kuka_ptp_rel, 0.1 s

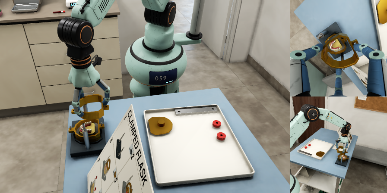R joints 40 35 79 5 62 -68, 439 -365 158, -1 1 -100, 90 44 -1, 86, tips 0 -52 147, 43 24 146, -44 26 147. Torso joints 287. Base. Camera 1155 -324 693, -79 17 -59, 21 98 -1

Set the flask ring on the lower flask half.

PTP_REL {A1 0.20, A2 1.29, A3 0.12, A4 0.09, A5 -1.40, A6 -0.36}
GRIP(71.7)
